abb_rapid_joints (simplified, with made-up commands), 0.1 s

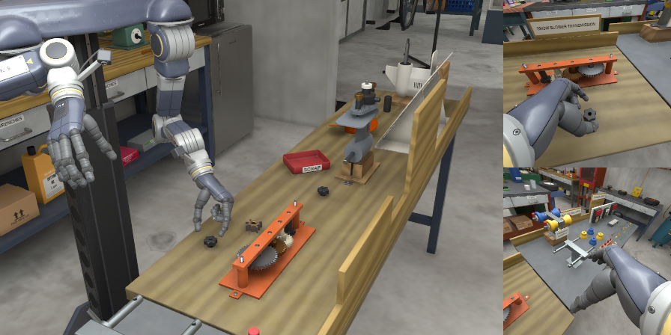R joints 60 91 -73 133 52 -102 122, 443 -221 324, 40 24 -88, 64 -77 8, 96, tips 15 -12 123, 21 106 124, 4 106 125, -13 107 122, -28 104 102. L joints -3 -14 -21 112 -16 -51 62, 421 44 49, 24 -50 -83, -91 -42 0, 31, tips 15 -15 124, 15 -78 125, 6 -44 74, -10 -40 66, -21 -39 59. Torso joints 595. Base. Camera 1270 -583 735, -66 60 -44, 68 73 -2
T_ROB_R: MoveAbsJ [60.0,91.0,-72.8,132.6,52.3,-101.5,121.7], v10, fine, tool0;
T_ROB_R: g_MoveTo 96.0;
T_ROB_R: Set_thumb [15.0,-12.1,123.1];
T_ROB_R: Set_index [21.1,105.7,124.2];
T_ROB_R: Set_middle [4.0,106.3,125.3];
T_ROB_R: Set_ring [-12.5,106.7,121.6];
T_ROB_R: Set_little [-28.1,104.4,102.2];
T_ROB_L: MoveAbsJ [-3.0,-14.0,-20.6,111.8,-15.5,-51.1,62.1], v10, fine, tool0;
T_ROB_L: g_MoveTo 30.8;
T_ROB_L: Set_thumb [15.0,-14.8,124.4];
T_ROB_L: Set_index [15.3,-77.6,125.5];
T_ROB_L: Set_middle [6.4,-43.5,74.5];
T_ROB_L: Set_ring [-9.8,-40.1,66.1];
T_ROB_L: Set_little [-21.4,-39.3,59.4];
Set_torso [594.8];
Set_base [0.0,0.0,0.0];

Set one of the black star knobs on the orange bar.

T_ROB_R: Set_thumb [14.9,-12.0,123.1];
T_ROB_R: Set_index [21.1,105.6,124.3];
T_ROB_R: Set_ring [-12.6,106.7,121.6];
T_ROB_L: MoveAbsJ [-2.9,-14.1,-21.3,111.1,-17.3,-50.8,64.2], v30, fine, tool0;
T_ROB_L: g_MoveTo 30.7;
T_ROB_L: Set_thumb [15.1,-14.9,124.4];
T_ROB_L: Set_index [15.3,-77.8,125.5];
T_ROB_L: Set_middle [6.4,-43.0,74.1];
T_ROB_L: Set_ring [-9.9,-40.4,65.6];
T_ROB_L: Set_little [-21.2,-39.4,59.4];
Set_base [-0.1,-0.1,0.0];
